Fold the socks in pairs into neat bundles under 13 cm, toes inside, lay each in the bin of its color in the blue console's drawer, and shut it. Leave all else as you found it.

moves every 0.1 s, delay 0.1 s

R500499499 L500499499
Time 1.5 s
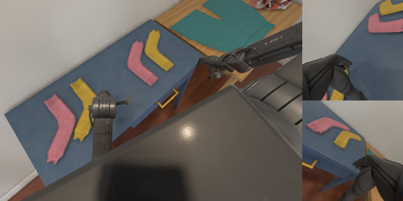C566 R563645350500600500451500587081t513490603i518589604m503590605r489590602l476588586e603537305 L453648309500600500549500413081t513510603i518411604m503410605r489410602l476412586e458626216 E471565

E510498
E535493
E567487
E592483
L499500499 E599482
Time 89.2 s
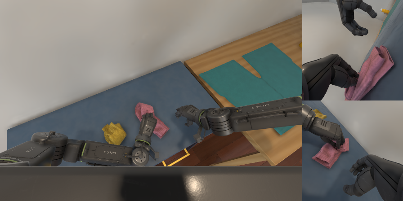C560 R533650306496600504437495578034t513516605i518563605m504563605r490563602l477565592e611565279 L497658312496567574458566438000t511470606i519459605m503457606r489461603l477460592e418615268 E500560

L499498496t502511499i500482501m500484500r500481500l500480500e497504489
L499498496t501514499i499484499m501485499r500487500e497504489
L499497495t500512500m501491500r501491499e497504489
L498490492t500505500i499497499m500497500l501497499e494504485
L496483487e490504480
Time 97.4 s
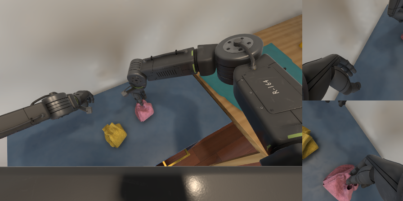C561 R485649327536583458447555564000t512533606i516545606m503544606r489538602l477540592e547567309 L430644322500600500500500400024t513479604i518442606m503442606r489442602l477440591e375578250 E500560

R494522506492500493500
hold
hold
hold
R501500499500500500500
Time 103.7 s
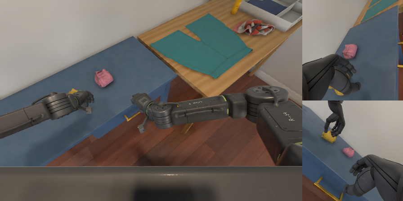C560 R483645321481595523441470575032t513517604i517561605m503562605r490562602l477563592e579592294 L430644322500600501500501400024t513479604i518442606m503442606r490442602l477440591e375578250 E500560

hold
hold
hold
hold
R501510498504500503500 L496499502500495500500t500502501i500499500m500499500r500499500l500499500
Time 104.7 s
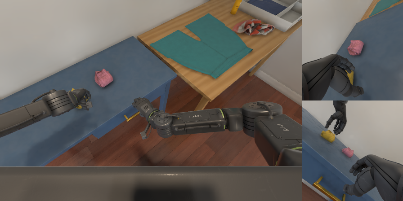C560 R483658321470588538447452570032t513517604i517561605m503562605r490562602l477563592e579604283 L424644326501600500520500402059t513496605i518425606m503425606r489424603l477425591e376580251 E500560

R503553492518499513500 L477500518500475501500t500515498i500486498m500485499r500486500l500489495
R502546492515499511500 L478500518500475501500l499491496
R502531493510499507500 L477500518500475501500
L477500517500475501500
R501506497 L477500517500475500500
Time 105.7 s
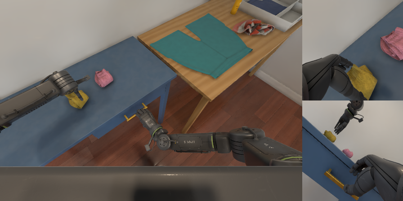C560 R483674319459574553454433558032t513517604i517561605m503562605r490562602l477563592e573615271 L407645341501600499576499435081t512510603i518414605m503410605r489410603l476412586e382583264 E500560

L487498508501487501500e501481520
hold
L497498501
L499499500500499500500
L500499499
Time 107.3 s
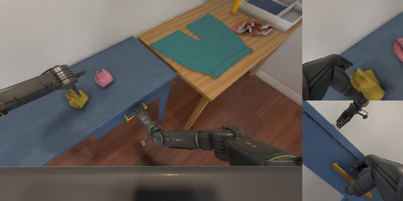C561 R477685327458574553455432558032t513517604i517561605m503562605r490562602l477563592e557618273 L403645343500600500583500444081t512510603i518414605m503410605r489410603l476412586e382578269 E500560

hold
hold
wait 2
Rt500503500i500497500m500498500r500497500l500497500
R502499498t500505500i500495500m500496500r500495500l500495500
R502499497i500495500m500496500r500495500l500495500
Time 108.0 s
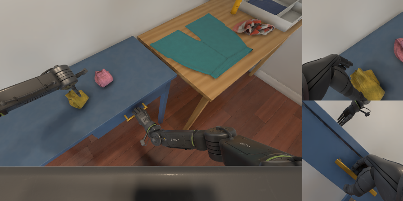C561 R477688328458574553455432558029t513518604i517559605m503561605r490560602l477561592e555618273 L403645343500600500583500444081t512510603i518414605m503410605r489410603l476412586e382578269 E500560

Rt500504500i500495500m500496500r500495500l500495500
Rt500504500i500495500m500496500r500495500l500495500
Rt500504500i500495500m500496500r500495500l501500500
R501500499t500504500i500495500m500496500r500495500
R503500497t500504500i500499500m500496500r500500499
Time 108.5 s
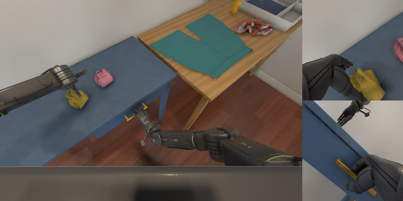C561 R477687328458574553455432558016t513525604i517552606m503554605r489553602l477558592e556618273 L403645343500600500583500444081t512510603i518414605m503410605r489410603l476412586e382578269 E500560

R509500489t500504500m500495500r500501500
R517500478t500504500i500500499m500495500
R527500465t500504500m500499499
R536500454t500504500
R541499448t500504500i500496499m500498498e544499481
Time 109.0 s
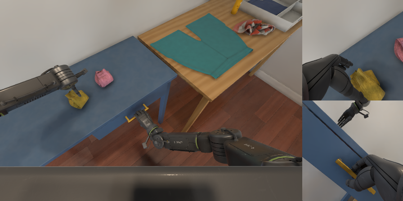C561 R482688321458574553455433558013t513531604i518557606m503555607r489557604l477559592e564618269 L403645342500600500583500444081t512510603i518414605m503410605r489410603l476412586e383578268 E500560

R542499446t500504500
R542499446t500504500i500497499l500499500
R542499446t500501500i500496499l499500500
R542499445t501510495i500490497m500494497r501494498l500499500
R543499445t503524486i499481494m501489496r501492497l500498500
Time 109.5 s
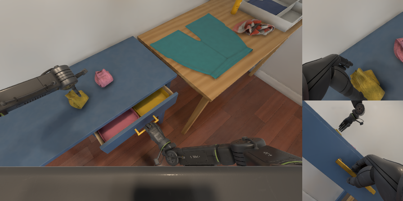C561 R495688304458574553455433558009t513535604i518557606m503555606r489558604l477559592e577618263 L403645343500600500583500444081t512510603i518414605m503410605r489410603l476412586e382578268 E500560

R543499444t506535474i499474489m501485493r501490497l500497500
R542499446t506533474i499474488m501485493r501491497l500497499
R538499450i500477489m500487494l500496499
R532498458i501478490m500489494e520493485
R523498470m501490495r500494498
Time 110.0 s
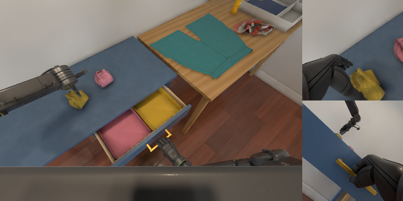C561 R511688284459574553454433558000t513542601i516551604m503550605r490553602l476558591e590615252 L403645343500600500583500444081t512510603i518414605m503410605r489410603l476412586e382578269 E500560

Rl501497500
hold
hold
hold
hold
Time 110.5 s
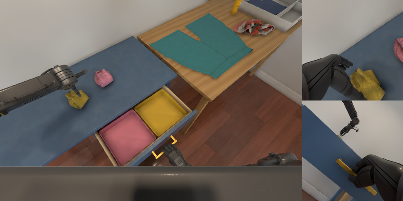C561 R515688279459574553454432558000t513542601i516551604m504550605r489553602l477558591e591614251 L403645343500600500583500444081t512510603i518414605m503410605r489410603l476412586e382578269 E500560

Li500496498
Lt500506498i500490496m500496499r500498499
Lt500513493i500484492m500489494r500492496l500496497
Lt499517489i500480488m500487492r500485491l499491493
Lt499515488i500484488m500487490r500484489l498485487
Li500491492m500488491l499489489
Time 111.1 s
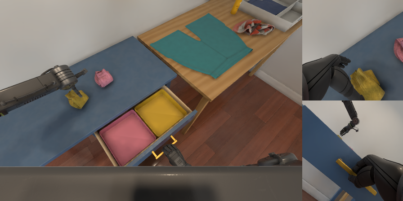C561 R515688279459574553454432558000t513542601i516551604m504550605r489553602l477558591e591614251 L403645343500600500583500444081t512527593i517395596m503397597r489397595l475403579e382578269 E500560

Li500495494r500492493l499493493
Lt501501498l499496495
hold
L501504499t501496504i500506504m501506504r500505504l502504505
L500512498r500505504
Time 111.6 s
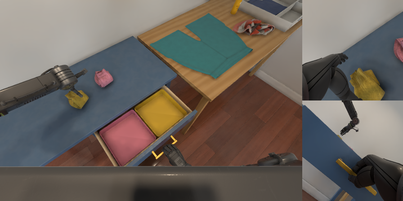C561 R515688279459574553454432558000t513542601i516551604m504550605r489553602l477558591e591614251 L403645343500600500583500444081t513530590i518391591m503390592r489390589l475397572e382578269 E500560

L500521498t500496504i500505504m500506504r500505504
L500528498i500502502m500503502r500503502
L501530498t500498501
L501529498t500499501m500499500r500501501
L501525498t500499501i500503502m500501501
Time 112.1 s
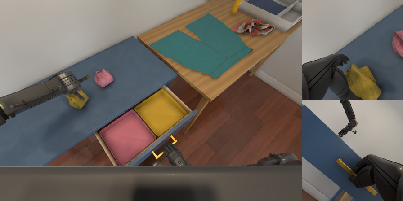C561 R515688279459574553454432558000t513542601i516551604m504550605r489553602l477558591e591614251 L403655343500600499583500444081t513526594i517397595m503396596r489396593l476400576e385582269 E500560

Ri500480491 L501521499t500501500i500501500m500500501
L501516498t500498501i500502501m500502501
Lt500499500i500499499m500500499
Ri495483493l500496500 Lt500499500m500500499
Lm500499500
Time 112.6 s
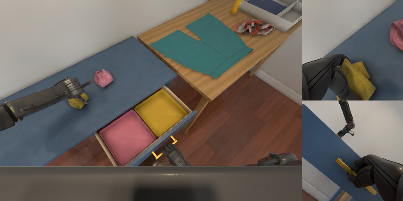C561 R515688279459574554455432558000t514542601i521550604m504549604r489553602l477558591e591614251 L403662342500600500583500444081t513524595i517398596m503397596r489396593l476400576e386585270 E500560

hold
Ri499481492r501494498
hold
Rt507531475i501480491
Ri503479491m500492496l502495499
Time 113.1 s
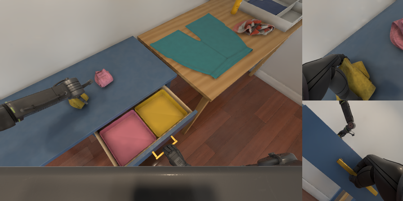C561 R515688278459574553454433558000t512542601i514550604m504548604r490552602l476559592e591614251 L403662342500600500583500444081t513524595i517397595m503396597r489396593l476400576e387586270 E500560

L501497499
Rt507531475i500481491
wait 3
Rm500494497l500495500
hold
Lt494499502i501503503m500503503r499503503l496503503
Lt495493505i501504503m500506503r499507504l498504504
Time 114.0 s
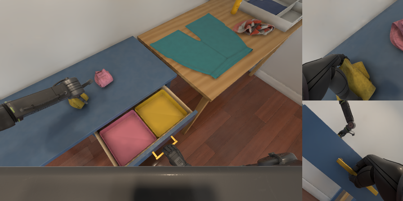C561 R515689278458574553454433558000t513543601i516549604m503547604r490551602l477559592e591614251 L403662343500600500583500444081t513524595i517397595m503396597r489396593l476400576e387585270 E500560

Rt507531476l500494499 Lt494487506i502507503m499508502r498507504l498504504
Lt491490503i502507503m499508502r497508503l497506505
Rm501495498r500496499 Lt493484504i502508503m499505502r497508503l497506505
Ri500481492 Lt498482505i501506503m499504503r499508503l498506504
Lt498484504i500507502m499504502r500508502l498507504
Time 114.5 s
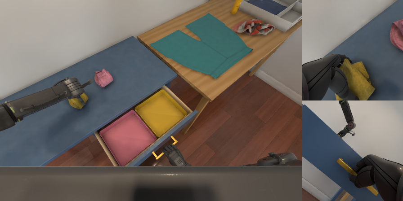C561 R515689278458574553454433558000t513543601i516549604m503547604r490551602l477558592e591614251 L403662343500600500583500444081t501508602i520408601m502406601r486408599l471409584e387585270 E500560

Ri499482492m500494497 Lt500486503i500506502m500505502r501508502l498507504
Ri497484493r500496499 Lt500489501i500506502m500506502r501508502l498507503
Ri496485494l499494499 Lt501491501i500505502m500506502r501508501l499507503
R501495496m500497499 Lt501492500i499506501m500506501r501508501l500507503
Rt507531476i497483493r500496499l500494499 Lt502491500i499506501m500506501r501508501l501506502
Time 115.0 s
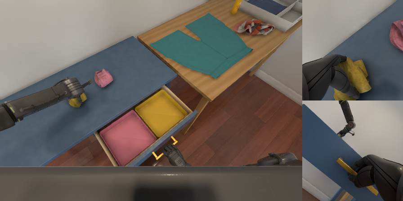C561 R515689278458574552454433558000t514543601i520549604m503546603r489549602l477558591e591614251 L403661342500600500583500444061t501489606i520417604m502414604r487420602l468420589e386585270 E500560

Li499506501m500506501r501508500l502506502
Ri496484493 Lt501493499m500505501r501508500l503506502
Ri494486494r501496499 Lt501495499i500505501m501505501r500507500l503506501
Ri494485494 Lt501495499i500505501m501505501r500506500l502506501
Ri496483493m501498499 Lt501495499i500505501m500505501r500505500l502507501
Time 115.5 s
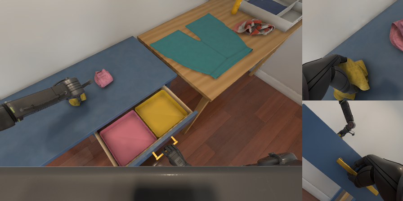C561 R515689278458574552454433558000t514543601i521549604m503545603r489548602l477557591e591614251 L403661342500600500583500444045t503480605i519424605m502422606r488430603l471429593e386585270 E500560

Ri498481492r500495498l501494499 Lt501495499i500505501m500505501r501505500l502507501
Ri498481491 L500499498t501495499i499505501m500506501r501505500l502506500
Lt501495499i499506500m500506500r501505500l502505500
Rm500493496 Li499507500m500506500r500505500l502504500
Ri497483492m500493495 Li500507500m500506500r500505500l501504500
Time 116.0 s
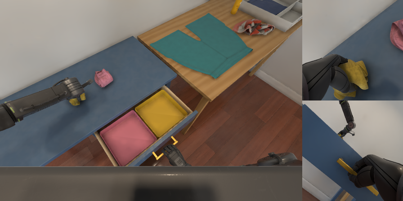C561 R515689278458574552454433558000t513543601i519548604m504545604r489548602l477557591e591614251 L403662342500600500583500444032t505475604i518432606m503430607r489437603l474439593e386585270 E500560

Li500506500m500506500r500505500
Ri495485494m501495497r501497499 Li500506500m501506500r501505500
Rt505532474i492484492r501496498l500498500 Li500506499m501506499r501505499
Ri494483491 Li500506499m500506499r501505499
Rt507531475i498480489 Li499506499m500506499l501500499
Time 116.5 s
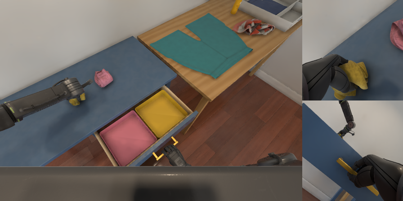C561 R515689278458574553454433558000t513544600i518548604m503542602r489546601l477556591e591615251 L403662342500600500583500444021t505474604i518442606m503440607r489444603l475443593e386585269 E500560

L501492499m500506499
Rm500496498 L501480499i499504500m500505499l501501499
L505466498i500503500r500502500l501503499
Ri498481490 L513455498501501500500e491480502
Rm501496498 L530456497501503500500e495470515
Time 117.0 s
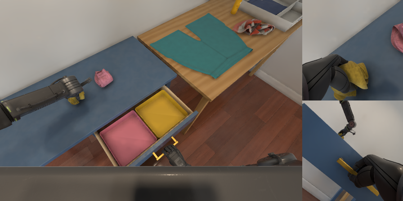C561 R515689278458574553454433558000t512544600i518547603m503542602r490546601l476556591e591615251 L403656342500600500583500444017t505475604i518446606m503446606r489446602l477445592e384582269 E500560

L549469495500506500500e505462533
L564482494500508500500e516460546
L571492492499509500500e528462554
L574496492499510500500e537464556
L574497491499510501500e547469556
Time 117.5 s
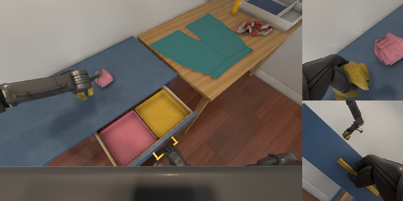C561 R515689278458574553454433558000t513544600i518547603m504542602r490546601l477556591e591615251 L424646341501600501578500437017t505475604i518447606m503446606r489446602l477446592e390568284 E500560

L574497491500510501500e554472553
L574497492500510501500e559477548
L575498492500510500500e562482542
L575498492500510500500e564486536
L576499492500510500500e568489531
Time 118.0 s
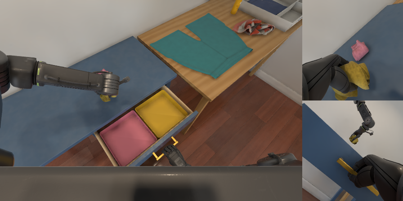C561 R515689278458574553454433558000t513544600i518547603m504542602r490546601l477556591e591615251 L450646339500600501569501428017t505475604i518447606m503446606r489446602l477446591e407561300 E500560

L576498492500510500500e572489526
L577499491500510500500e572491520
L577499492500510500500e570497514
L575503492500510500500e563508507
L572510492500511500500e560516502
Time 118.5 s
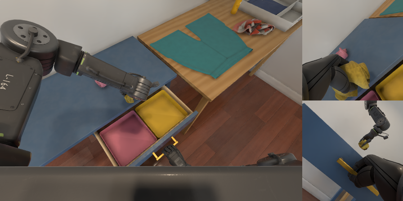C561 R515689278458574553454433558000t513544600i518547603m504542602r490546601l477556591e591615251 L482646336499600500558501419017t505475604i518447606m503446606r489446602l477446591e439557310 E500560

L565520492500512499500e553525497
L558531493501513499500e541541491
L548536494501512499500e528551487
L538537495501511499500e518555484
L526530496501508499500e511545485
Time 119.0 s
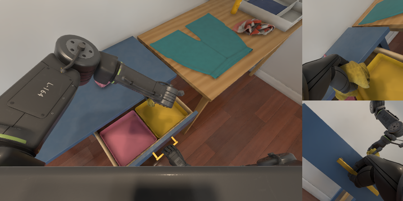C561 R515689278458574552454433558000t513544600i518547603m504542602r490546601l477556591e590615251 L504654334499600500546501411016t505475604i518447606m503446606r489446602l477446591e453568309 E500560

L514519497e506528490
Le500515494
hold
hold
L499499498500501500500
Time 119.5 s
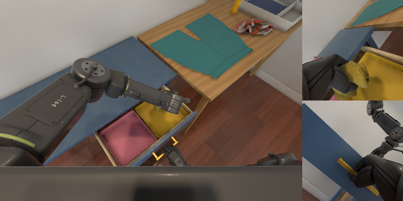C561 R515689278458574553454433558000t513544600i518547603m504542602r490546601l477556591e591615251 L511662334500600501540501408016t505475604i518447606m503446606r489446602l477446591e456579305 E500560

hold
hold
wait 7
L499510499e501512495
L499523499e502524489
L499538499e504538481
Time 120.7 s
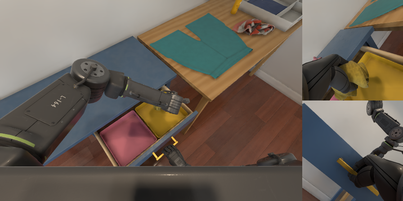C561 R515689278458574553454433558000t513544600i518547603m504542602r490546601l477556591e590615251 L511663334500600501539501408016t505475604i518447606m503446606r489446602l477446591e455580305 E500560

L499548499e506546474
L499553498e510549468
L499553498e513546466
L498544497e513537470
L498533497e512526476
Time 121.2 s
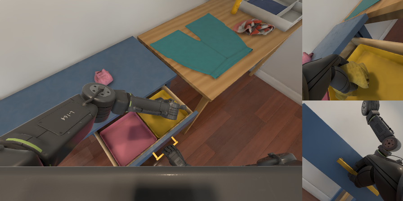C561 R515689278458574552454433558000t513544600i518547603m504542602r490546601l477556591e591615251 L511682334500600500539500408016t505475604i518447606m503446606r489446602l477446591e459599293 E500560

L498523497e510518482
L498516498e509513486
Le506508491
hold
L500501499
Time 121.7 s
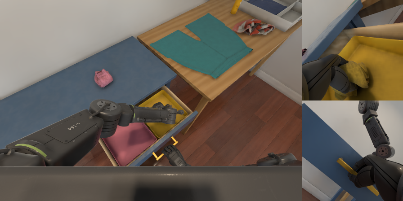C561 R515689278458574553454433558000t513544600i518547603m504542602r490546601l477556591e590615251 L511691334500600500539500408016t505475604i518447606m503446606r489446602l477446591e462604288 E500560

hold
hold
hold
hold
Lt498506499i500496500m501496499r501496499l500493500
Lt497513500i499495500m501496500r501494501l501494500
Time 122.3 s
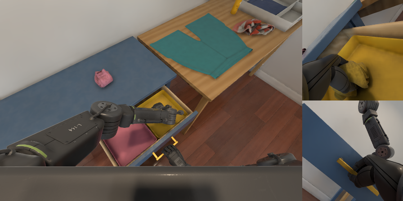C561 R515689278458574553454433558000t513544600i518547603m504542602r490546601l477556591e590615251 L511691334500600501539501408017t505475604i518447606m503446606r489446602l477446591e462604287 E500560

Lt495517500i499492501m501492502r501492502l500493500
Lt495517499i500492501m500492502r500492501l501493500
Lt496516499i501492501m500492502r500492501l501493500
Lt497514498i501492500m500492501r499492501l501493499
Lt498512497i501492500m500492501r499492500l501493499
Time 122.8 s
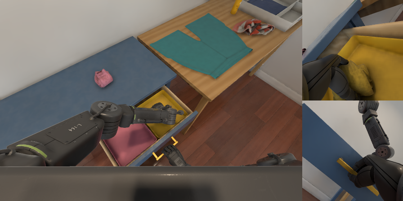C561 R515689278458574553454433558000t513544600i518547603m504542602r490546601l477556591e590615251 L511691334500600501539501408056t499502603i518434607m504433608r490433604l478433591e462604287 E500560

Lt498513496i500492500m500492501r499492500l500493499
Lt498511496i500492500m500492501r500492500l500493499
Lt499509496i500492499m500492500r500492499l499493498
Li500492499m500492500r500492499l499494498
Li501492498m500492499r499492499l498494498
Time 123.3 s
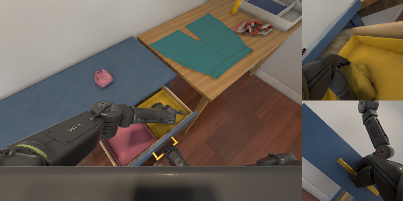C561 R515689278458574553454433558000t513544600i518547603m504542602r490546601l477556591e590615251 L511691334500600501539501408081t496517598i518421606m504420609r489420604l478422589e462604287 E500560

Li501492498m500492499r499492498l498494498
Lt500499501i501492498m500492499r499492498l499494497
Li500492498m500492499r500492498l499494497
Lt499500500i500492497m500492498r500492498
L499499499t500501499m500494498r500492497
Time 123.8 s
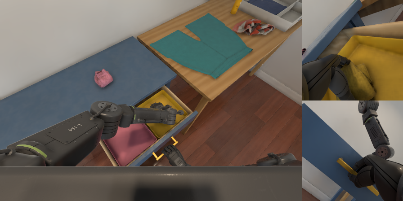C561 R515689278458574553454433558000t513544600i518547603m504542602r490546601l477556591e590615251 L511691334500600501539501408081t496516598i519407603m504408607r488407601l476413585e462604287 E500560

Li500497498m500494497r499492497l500498499
Lm500494498r499492497
Lm500494497r499493496
Lt499500500r500493496l499499500
Lt500499501r500493496
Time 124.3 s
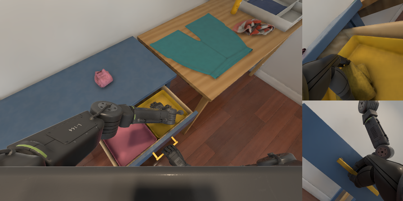C561 R515689278458574553454433558000t513544600i518547603m504542602r490546601l477556591e590615251 L511691334500600501539501408081t496517598i519408603m504399603r487395596l475411584e462604287 E500560

Lr500494496l499498499
Lt500501500l499497498
L499491498t516501501i499496497m500506499r502511505l502496497
L499478498t516506498i499491494m500500495r502508502l502493494e484500505
L499461498t512509496i499489493m500497494r502503500l502493494e474500508
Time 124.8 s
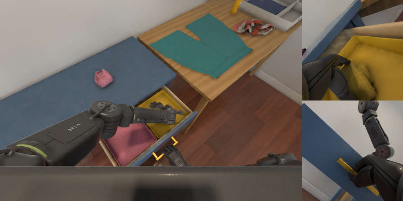C561 R515689278458574553454433558000t513544600i518547603m504542602r490546601l477556591e590615251 L510689334500600501539501408081t508517599i518406602m504402601r489398596l476405581e460604288 E500560

L501444499i500490493r501498497l500494495e472484521
L502433500t501504498i500494495m500497498e482451542
L500427500i500496496e493424553
L493428500i500497496e498410551
L484430503499498502500e495412540
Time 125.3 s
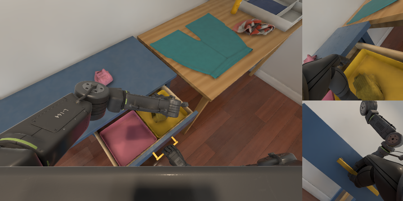C561 R515689278458574553454433558000t513544600i518547603m504542602r490546601l477556591e591615251 L512665334501600502539501408081t512525595i517398598m504397597r490396593l476401577e453586302 E500560

L472438509499497502500e487421529
L459450517499496502500i500499499e474438519
L447466523499495501500e462457511
L440479528499494501500e456471505
L436489530499494500500
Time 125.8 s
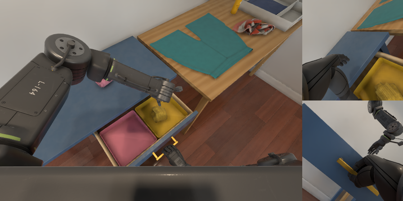C561 R515689278458574553454433558000t513544600i518547603m504542602r490546601l477556591e591614251 L499648340500600501542501409081t512525595i518397595m504397597r490396593l476401577e447565310 E500560

L435494531499494500500
L435495532500494500500
L435496532500494500500
L434496532500494501500
L434497531500494501500
